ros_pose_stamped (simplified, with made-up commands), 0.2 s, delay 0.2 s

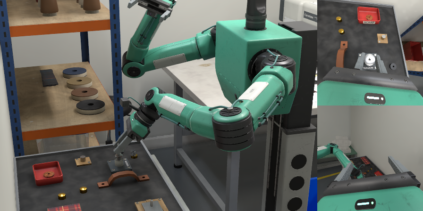R 448 -30 477, 53 84 -11, 81 -46 36, 110. L 595 186 76, 65 -8 -75, -11 -99 0, 32. Camera 792 1690 817, -20 -91 -37, -98 22 -1
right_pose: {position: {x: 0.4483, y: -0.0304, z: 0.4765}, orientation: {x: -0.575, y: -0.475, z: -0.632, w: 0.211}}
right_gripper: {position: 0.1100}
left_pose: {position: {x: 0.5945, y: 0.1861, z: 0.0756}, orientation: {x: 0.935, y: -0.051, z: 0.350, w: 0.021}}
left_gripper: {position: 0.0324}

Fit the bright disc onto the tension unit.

right_pose: {position: {x: 0.4484, y: -0.0308, z: 0.4765}, orientation: {x: -0.574, y: -0.475, z: -0.632, w: 0.211}}
left_pose: {position: {x: 0.5947, y: 0.1863, z: 0.0669}, orientation: {x: 0.936, y: -0.051, z: 0.349, w: 0.021}}
left_gripper: {position: 0.0223}
